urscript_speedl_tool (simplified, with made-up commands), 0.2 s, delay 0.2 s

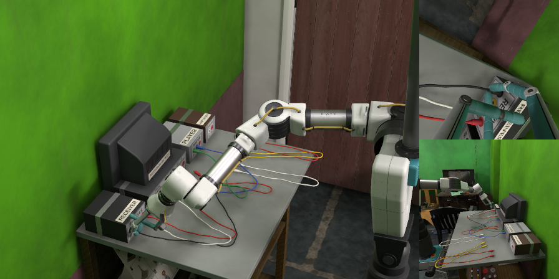R -238 1411 1555, -48 85 21, -78 -52 34, 34, tips 0 53 154, 7 4 199, -8 3 199. Base. Camera 1454, -1 56 83, 100 1 0

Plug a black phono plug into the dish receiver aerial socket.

speedl(in_tool([0.000, 0.000, 0.000, 0.00, 0.00, 0.00]), a=5)
rq_move(179)
set_thumb([0.000, 0.000, 0.000])
set_index([0.016, 0.010, -0.001])
set_middle([-0.011, 0.004, -0.002])
set_base([0.000, 0.000, 0.00])
